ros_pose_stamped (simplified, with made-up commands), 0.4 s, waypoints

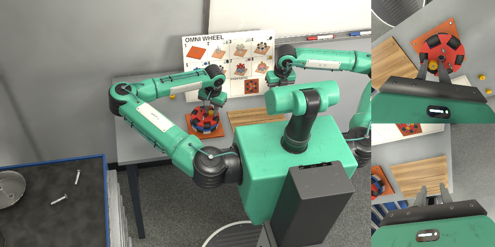R 495 -133 155, 1 0 -100, 0 -100 0, 35. L 497 142 89, 0 0 -100, 61 79 0, 27. Base. Camera -615 450 1362, 64 -11 -76, -17 -99 1
right_pose: {position: {x: 0.4950, y: -0.1328, z: 0.1552}, orientation: {x: 1.000, y: -0.001, z: 0.006, w: 0.000}}
right_gripper: {position: 0.0351}
left_pose: {position: {x: 0.4970, y: 0.1417, z: 0.0891}, orientation: {x: 0.323, y: 0.946, z: -0.001, w: 0.001}}
left_gripper: {position: 0.0271}
base: {forward: 0.0000, left: 0.0000, turn_left: 0.000}

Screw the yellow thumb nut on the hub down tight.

right_pose: {position: {x: 0.4949, y: -0.1328, z: 0.1553}, orientation: {x: 1.000, y: -0.001, z: 0.006, w: 0.000}}
left_pose: {position: {x: 0.4969, y: 0.1420, z: 0.0905}, orientation: {x: -0.155, y: 0.988, z: -0.001, w: 0.001}}
base: {forward: -0.0002, left: -0.0002, turn_left: 0.000}
